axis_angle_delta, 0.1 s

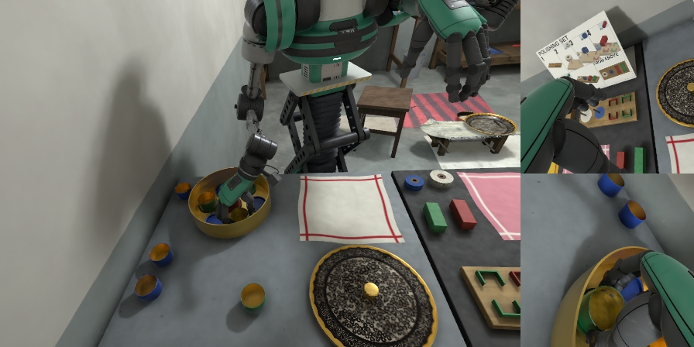R 340 -448 29, -1 0 -100, 15 -99 0, 47, tips 15 13 124, 24 74 125, 6 75 125, -10 42 56, -22 42 51. L 491 -74 385, 0 0 -100, -100 0 0, 96, tips 15 12 123, 21 -106 124, 4 -106 125, -13 -107 122, -28 -104 102. Base. Camera 838 -465 586, -75 15 -64, 29 95 -12

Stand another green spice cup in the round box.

right position: 0.0 0.0 -0.3; rotation: 0.53 0.84 0.09 0.2; gripper: 4.8; thumb: 0.0 -0.1 0.0; index: 0.0 0.1 0.0; middle: 0.0 0.1 0.0; ring: 0.0 0.0 0.0; little: 0.1 0.0 0.1
left position: 0.1 -0.1 0.0
base: 0.0 0.0 0.0
